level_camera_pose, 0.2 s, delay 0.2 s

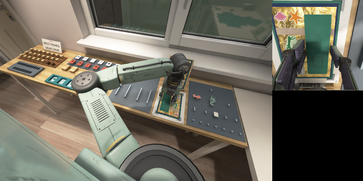R 172 527 367, 0 100 -1, -94 0 33, 53. Base. Camera 548, 0 77 64, 100 0 0
R543632342500600499406500533053 B500500500

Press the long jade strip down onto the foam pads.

R543630342500600500406500533053
